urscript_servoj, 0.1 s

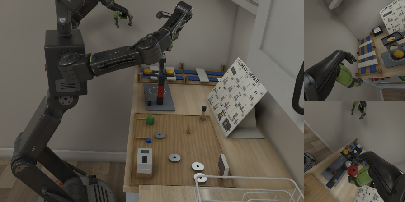R joints 109 21 -79 64 123 -87 -39, 511 -37 1233, -3 -2 -100, 1 100 -2, 35, tips 16 21 125, 24 72 125, 6 71 125, -10 43 56, -22 42 51. L joints 109 87 -60 123 87 -95 39, 373 379 1246, 17 2 -99, -98 -8 -17, 60, tips 15 -10 124, 24 -84 126, 6 -85 126, -10 -40 66, -21 -39 59. Torso joints 453. Base. Camera 5 -1378 1667, 28 84 -46, 96 -28 5
servoj([1.8990, 0.3752, -1.3816, 1.1112, 2.1538, -1.5156, -0.6748]) # right
rq_move(161) # right
set_thumb([0.016, 0.021, 0.125]) # right
set_index([0.024, 0.072, 0.125]) # right
set_middle([0.006, 0.071, 0.125]) # right
set_ring([-0.010, 0.043, 0.056]) # right
set_little([-0.022, 0.042, 0.051]) # right
servoj([1.8982, 1.5108, -1.0490, 2.1433, 1.5119, -1.6496, 0.6721]) # left
rq_move(96) # left
set_thumb([0.015, -0.010, 0.124]) # left
set_index([0.024, -0.084, 0.126]) # left
set_middle([0.006, -0.085, 0.126]) # left
set_ring([-0.010, -0.040, 0.066]) # left
set_little([-0.021, -0.039, 0.059]) # left
set_torso([0.453])
set_base([0.000, 0.000, 0.0000])

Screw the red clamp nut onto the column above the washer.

servoj([1.8846, 0.2843, -1.3688, 1.0615, 2.1427, -1.5091, -0.6882]) # right
rq_move(201) # right
set_thumb([0.017, 0.033, 0.122]) # right
set_index([0.024, 0.065, 0.125]) # right
set_middle([0.006, 0.066, 0.124]) # right
set_little([-0.021, 0.041, 0.051]) # right
servoj([1.8994, 1.5075, -1.0481, 2.1439, 1.5122, -1.6521, 0.6753]) # left
rq_move(97) # left
set_index([0.024, -0.085, 0.126]) # left
